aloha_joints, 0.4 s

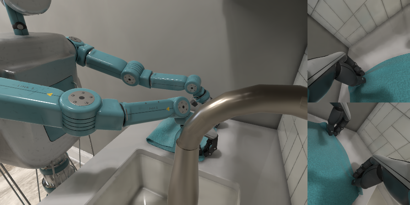R joints 78 -7 -83 34 47 -50 43, 665 21 18, 4 1 -100, 98 17 4, 3, tips 15 34 126, 22 53 126, 4 51 127. L joints 70 3 -23 27 13 -50 14, 728 214 18, 6 0 -100, -100 -6 -6, 2, tips 15 -33 126, 22 -51 126, 3 -49 127. Torso joints 358. Base. Camera 583 -501 460, -18 88 -43, 98 19 -1
[1.216, 0.058, -0.401, 0.467, 0.233, -0.872, 0.238, 0.02, 0.015, -0.033, 0.126, 0.022, -0.051, 0.126, 0.003, -0.049, 0.127, 1.362, -0.131, -1.443, 0.590, 0.812, -0.865, 0.756, 0.03, 0.015, 0.034, 0.126, 0.022, 0.053, 0.126, 0.004, 0.051, 0.127, 0.358, 0.000, 0.000, 0.000]

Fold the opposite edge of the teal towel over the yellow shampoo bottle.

[1.216, 0.056, -0.401, 0.454, 0.233, -0.865, 0.238, 0.00, 0.019, -0.068, 0.110, 0.019, -0.030, 0.116, 0.005, -0.038, 0.120, 1.358, -0.145, -1.441, 0.561, 0.818, -0.857, 0.743, 0.00, 0.019, 0.070, 0.110, 0.019, 0.033, 0.116, 0.004, 0.039, 0.119, 0.357, 0.000, 0.000, 0.000]
